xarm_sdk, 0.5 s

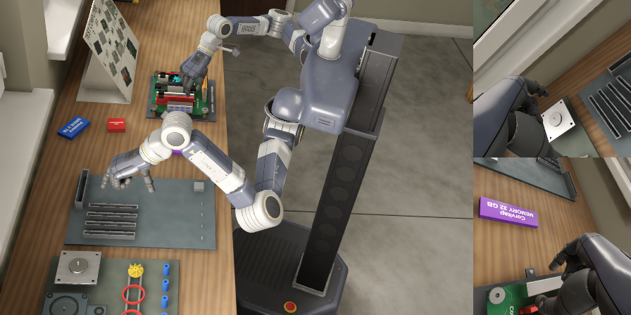R 461 -61 118, 8 0 -100, 28 96 2, 24, tips 15 20 125, 15 74 125, 6 44 74, -10 40 66, -21 39 60. L 380 573 252, 0 1 -100, -94 -34 -1, 72, tips 15 13 123, 15 -106 123, 6 -43 74, -10 -40 66, -21 -39 59. Base. Camera -116 1498 1293, 18 -73 -66, -94 -33 11
right.set_servo_cartesian([460.6, -61.3, 118.2, 178.8, 4.6, 163.9])
right.set_gripper_position(212)
right.move_thumb(15.2, 19.7, 124.6)
right.move_index(15.1, 73.7, 125.2)
right.move_middle(6.2, 43.6, 74.1)
right.move_ring(-9.7, 40.0, 65.7)
right.move_little(-21.4, 39.1, 59.7)
left.set_servo_cartesian([379.6, 573.4, 251.8, -179.6, 0.4, -70.3])
left.set_gripper_position(638)
left.move_thumb(15.1, 12.6, 122.8)
left.move_index(15.5, -105.6, 123.4)
left.move_middle(6.2, -43.4, 74.0)
left.move_ring(-9.7, -40.3, 65.6)
left.move_little(-21.4, -38.8, 59.3)
base.move(0.0, 0.0, 0.0)

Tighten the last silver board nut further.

right.set_servo_cartesian([418.6, -80.3, 101.8, 179.6, 5.9, 182.3])
right.set_gripper_position(209)
right.move_thumb(15.3, 19.1, 124.6)
right.move_index(15.4, 73.1, 125.2)
right.move_middle(6.2, 43.8, 74.2)
right.move_ring(-9.8, 40.4, 65.6)
right.move_little(-21.1, 39.3, 59.3)
left.set_servo_cartesian([379.7, 573.5, 252.0, -179.6, 0.4, -70.3])
left.set_gripper_position(640)
left.move_thumb(15.5, 12.4, 123.0)
left.move_index(15.4, -106.1, 123.5)
left.move_middle(6.3, -43.4, 74.1)
left.move_ring(-9.7, -40.3, 65.7)
left.move_little(-20.9, -38.9, 58.5)
